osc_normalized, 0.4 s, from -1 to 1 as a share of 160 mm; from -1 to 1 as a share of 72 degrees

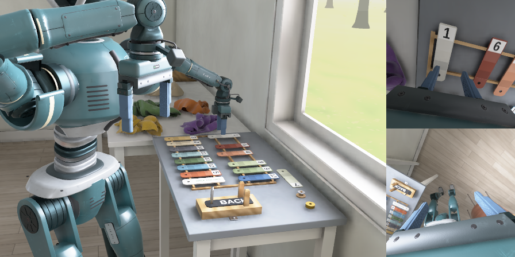R 376 -179 412, 0 0 -100, 0 -100 0, 110. L 61 760 53, 0 0 -100, 70 -71 0, 52. Base. Camera 869 -810 668, -49 81 -33, 85 53 3

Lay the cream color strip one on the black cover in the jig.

[0.000, 0.000, 0.000, 0.000, 0.000, 0.000, -1.00, -0.087, 0.146, -0.079, 0.000, 0.000, 0.000, 0.05, 0.000, 0.000, 0.000]
